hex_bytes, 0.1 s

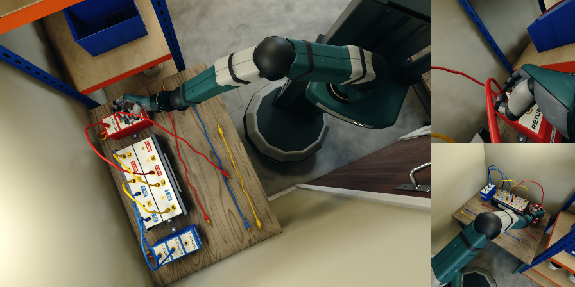R -349 879 195, -70 26 -67, -68 4 73, 2, tips 18 34 106, 19 58 108, 6 45 63. Base. Camera 1032, -1 99 12, 100 1 0

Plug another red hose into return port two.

7ED81B829800800800FFF80080D7F38027F47ED800800800800800800
